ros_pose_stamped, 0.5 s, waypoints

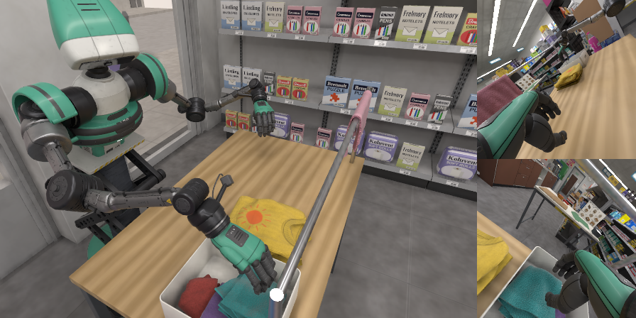R 777 -272 124, 13 0 -99, 99 -1 13, 40, tips 15 19 124, 21 74 125, 4 74 125, -12 75 122, -27 77 109. L 527 335 117, 24 -34 -91, -52 74 -42, 33, tips 15 -23 125, 21 -71 125, 4 -71 125, -13 -72 122, -28 -73 110. Base. Camera 931 -619 666, -39 74 -55, 89 46 -2
right_pose: {position: {x: 0.7765, y: -0.2725, z: 0.1236}, orientation: {x: 0.709, y: 0.702, z: 0.047, w: 0.048}}
right_gripper: {position: 0.0403}
right_thumb: {thumb_x: 0.0149, thumb_y: 0.0191, thumb_z: 0.1241}
right_index: {index_x: 0.0213, index_y: 0.0744, index_z: 0.1253}
right_middle: {middle_x: 0.0036, middle_y: 0.0745, middle_z: 0.1252}
right_ring: {ring_x: -0.0124, ring_y: 0.0748, ring_z: 0.1220}
right_little: {little_x: -0.0271, little_y: 0.0773, little_z: 0.1094}
left_pose: {position: {x: 0.5270, y: 0.3352, z: 0.1174}, orientation: {x: -0.294, y: 0.932, z: -0.204, w: 0.062}}
left_gripper: {position: 0.0325}
left_thumb: {thumb_x: 0.0148, thumb_y: -0.0233, thumb_z: 0.1246}
left_index: {index_x: 0.0211, index_y: -0.0705, index_z: 0.1255}
left_middle: {middle_x: 0.0042, middle_y: -0.0710, middle_z: 0.1255}
left_ring: {ring_x: -0.0125, ring_y: -0.0715, ring_z: 0.1218}
left_little: {little_x: -0.0278, little_y: -0.0729, little_z: 0.1095}
base: {forward: 0.0000, left: 0.0000, turn_left: 0.000}

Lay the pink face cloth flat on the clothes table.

right_pose: {position: {x: 0.7393, y: -0.2629, z: 0.1792}, orientation: {x: 0.711, y: 0.703, z: 0.015, w: 0.015}}
right_gripper: {position: 0.0423}
right_thumb: {thumb_x: 0.0149, thumb_y: 0.0181, thumb_z: 0.1241}
right_index: {index_x: 0.0213, index_y: 0.0754, index_z: 0.1253}
right_middle: {middle_x: 0.0036, middle_y: 0.0755, middle_z: 0.1252}
right_ring: {ring_x: -0.0124, ring_y: 0.0758, ring_z: 0.1221}
right_little: {little_x: -0.0271, little_y: 0.0783, little_z: 0.1094}
left_pose: {position: {x: 0.5270, y: 0.3353, z: 0.1175}, orientation: {x: -0.294, y: 0.932, z: -0.204, w: 0.062}}
left_gripper: {position: 0.0330}
left_thumb: {thumb_x: 0.0150, thumb_y: -0.0231, thumb_z: 0.1246}
left_index: {index_x: 0.0211, index_y: -0.0712, index_z: 0.1256}
left_middle: {middle_x: 0.0042, middle_y: -0.0712, middle_z: 0.1254}
left_ring: {ring_x: -0.0125, ring_y: -0.0718, ring_z: 0.1218}
left_little: {little_x: -0.0277, little_y: -0.0730, little_z: 0.1095}
base: {forward: 0.0000, left: 0.0010, turn_left: 0.000}
